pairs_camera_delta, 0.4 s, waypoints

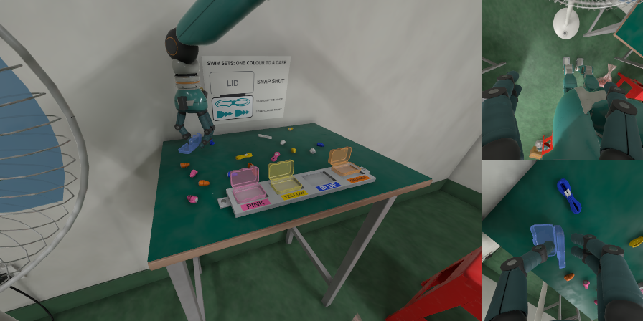R -133 -59 516, 1 86 52, 96 13 -23, 24, tips 0 -21 145, 12 20 146, -12 20 147. L -226 -6 -124, 0 86 51, 70 -37 61, 126, tips 0 75 145, 12 -74 147, -12 -74 147. Base. Head -45 31. Camera 248, 0 -86 -51

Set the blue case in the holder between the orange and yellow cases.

R: position x=+0 y=+0 z=+0 rotation rx=+0.0 ry=+0.0 rz=+0.0 grip=-9 thumb thumb_x=+0 thumb_y=+4 thumb_z=+0 index index_x=+0 index_y=-4 index_z=+0 middle middle_x=+0 middle_y=-5 middle_z=+0 | base forward=+0 left=+0 turn_left=+0.0
